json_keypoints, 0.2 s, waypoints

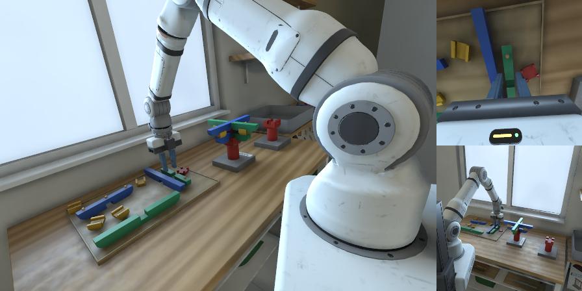R 587 -243 59, 1 0 -100, -42 -91 0, 25. Base. Camera 150 319 371, 36 -87 -35, -93 -35 -11
{"arm": {"points": [585.7, -243.2, 178.6, 596.2, -222.5, 58.7, 577.2, -263.8, 58.5]}, "base": [0.0, 0.0, 0.000]}

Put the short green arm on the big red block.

{"arm": {"points": [585.8, -243.1, 161.6, 596.3, -222.4, 41.7, 577.3, -263.7, 41.5]}}
